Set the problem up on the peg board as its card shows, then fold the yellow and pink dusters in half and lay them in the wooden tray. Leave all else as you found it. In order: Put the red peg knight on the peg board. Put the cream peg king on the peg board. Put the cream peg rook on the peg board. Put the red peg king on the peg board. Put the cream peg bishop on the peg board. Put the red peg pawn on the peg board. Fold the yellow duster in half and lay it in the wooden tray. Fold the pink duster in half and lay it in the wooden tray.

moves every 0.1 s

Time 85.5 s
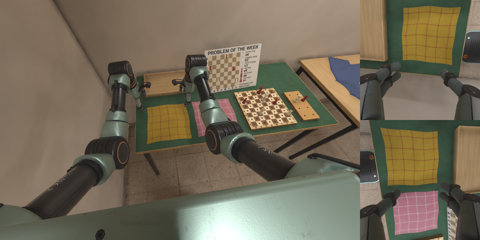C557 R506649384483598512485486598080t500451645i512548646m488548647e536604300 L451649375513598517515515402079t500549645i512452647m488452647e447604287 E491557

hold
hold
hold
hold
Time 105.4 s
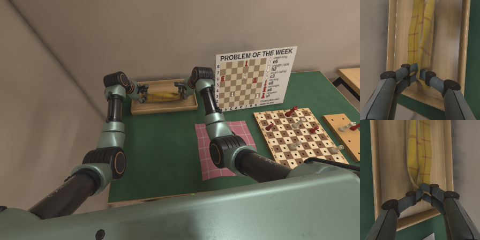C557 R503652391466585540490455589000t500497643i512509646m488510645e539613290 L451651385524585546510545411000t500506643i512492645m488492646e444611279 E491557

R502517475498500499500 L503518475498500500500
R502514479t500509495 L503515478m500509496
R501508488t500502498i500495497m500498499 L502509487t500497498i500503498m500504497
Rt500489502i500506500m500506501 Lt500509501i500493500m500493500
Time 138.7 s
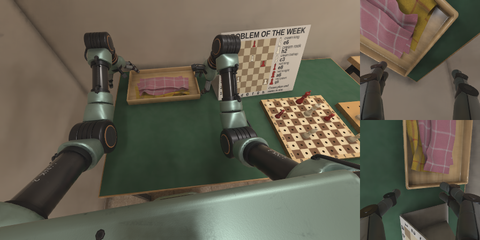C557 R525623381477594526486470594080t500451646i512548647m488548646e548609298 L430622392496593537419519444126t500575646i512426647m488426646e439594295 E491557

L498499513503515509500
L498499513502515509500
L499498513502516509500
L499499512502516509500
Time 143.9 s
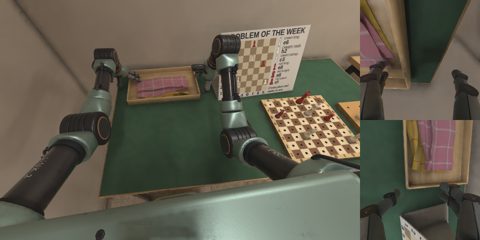C557 R525623381477594526486470594080t500451646i512548647m488548646e548609299 L424638405493589546401499487126t500575646i512423646m488426646e436588298 E491557

L495501495i500508503
L496501496
Li500508502
hold
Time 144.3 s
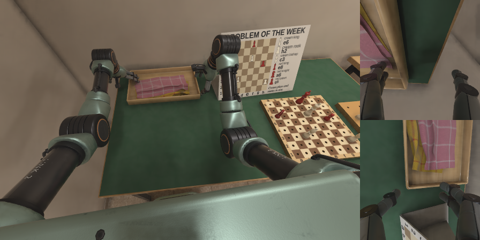C557 R525623381477594526486470594080t500451646i512548647m488548646e548609299 L422638404493589546401499487126t500575646i512425646m488426646e435590298 E491557

Li500507502
hold
hold
L500495498
L500489498
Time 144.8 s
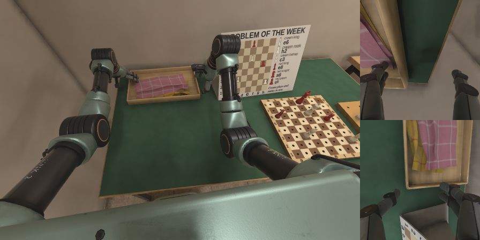C557 R525623381477594526486470594080t500451646i512548647m488548646e548609299 L422637404493589545401499487126t500575646i512428647m488426646e435590297 E491557

L501484498i500503501
L501478496i500497499
L501468490i500495499
L500460483
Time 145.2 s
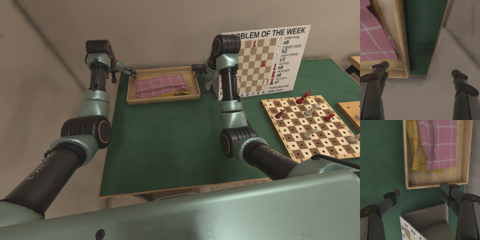C557 R525623381477594526486470594080t500451646i512548647m488548646e548609298 L423626401492589546401498487126t500575646i512428647m488426646e435591297 E491557

L496461471i500497499
L492469461
L490475455
L489478455
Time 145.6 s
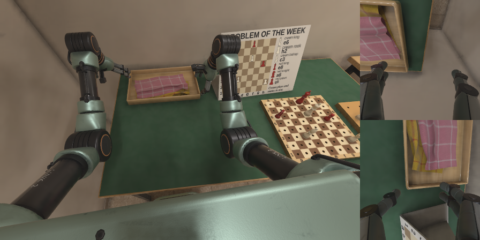C557 R525623381477594526486470594080t500451646i512548647m488548646e548609299 L420615387492588546401498487126t500575646i512426647m488426646e434600290 E491557

L491483462
L494488473
L496493485
hold
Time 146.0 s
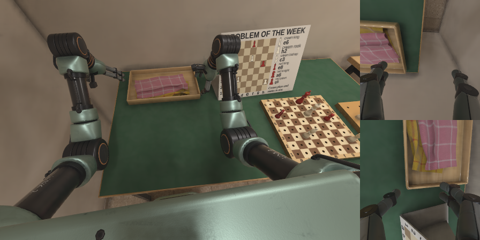C557 R525623381477594526486470594080t500451646i512548647m488548646e548609299 L417610375492589546401498487126t500575646i512426647m488426646e431605285 E491557

hold
hold
hold
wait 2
L500499500
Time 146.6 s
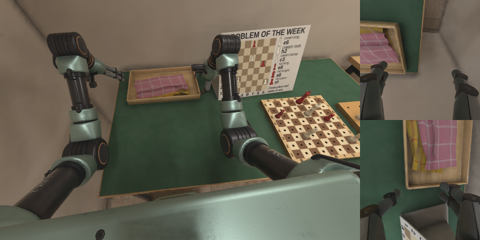C557 R525623381478594526486470594080t500451646i512548647m488548646e548609299 L417610375492589545401498487126t500575646i512426647m488426646e431605285 E491557

hold
hold
hold
R500497499 L500497499
R500492499e500492501 L500491499e500492501
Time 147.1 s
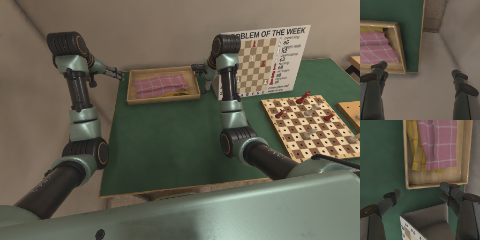C557 R525622381478594526486470594080t500451646i512548647m488548646e548609299 L417609376492589545401498487126t500575646i512426647m488426646e431605286 E491557

R500484499e500483501 L500483499e501483501
R500476499e500477501 L500476499e500477501
R500471498e499475503 L501472498e500475503
R500474499e499476503 L501475498e500477502
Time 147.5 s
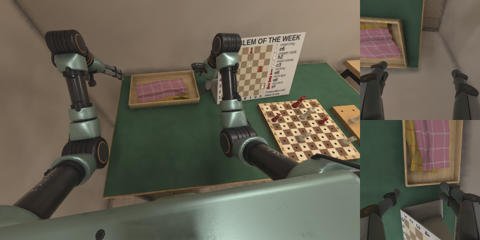C557 R524621381477594526486470594080t500451646i512548647m488548646e548610299 L417608376492589546401498487126t500575646i512426647m488426646e431605286 E491557

R500476500e500477502 L500477499e500477501
R500478499e500477501 L500478499e500477501
R500478499e500477501 L500477499e500477501
R500479498e500478501 L500478499e500478501
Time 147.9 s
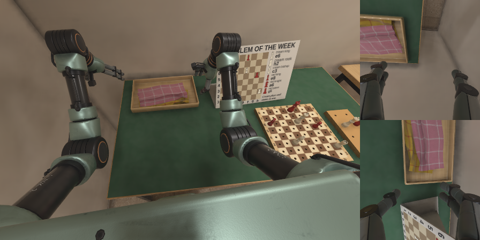C557 R524621381478594526486470594080t500451646i512548647m488548646e548609299 L417608376492589545401498487126t500575646i512426647m488426646e431604286 E491557

R501479499e500478501 L500479499e501479500
R501482499e501479499 L500483499e501480498
R500491499e500487499 Le501488498
hold
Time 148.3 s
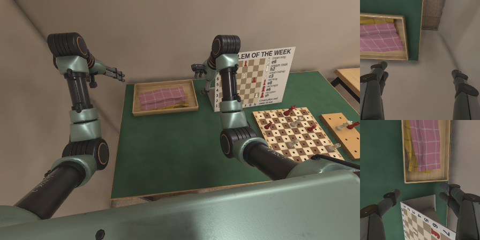C557 R524623381478594526486470594080t500451646i512548647m488548646e548609299 L417610376492589545401498487126t500575646i512426647m488426646e431605286 E491557

R500500499 L500499499
hold
hold
hold
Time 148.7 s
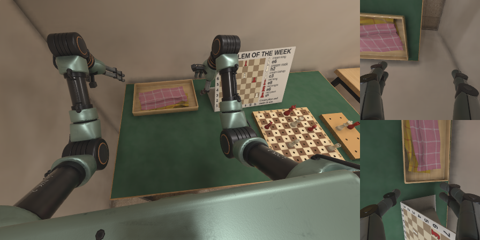C557 R524623381477594526486470594080t500451646i512548647m488548646e548609298 L417610376492589545401498487126t500575646i512426647m488426646e431605285 E491557

hold
hold
hold
hold
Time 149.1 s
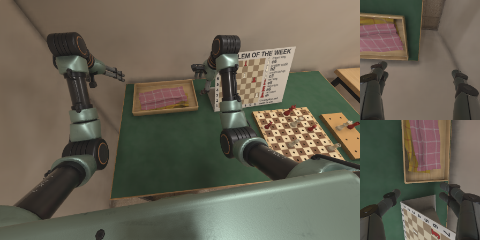C557 R525623381478594526486470594080t500451646i512548647m488548646e548609298 L417610376492589545401498487126t500575646i512426647m488426646e431605285 E491557

hold
hold
hold
hold
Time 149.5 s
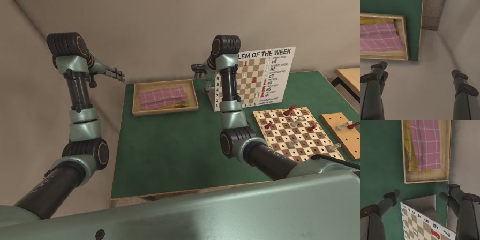C557 R525623381478594526486470594080t500451646i512548647m488548646e548609298 L417610376492589545401498487126t500575646i512426647m488426646e431605285 E491557

done
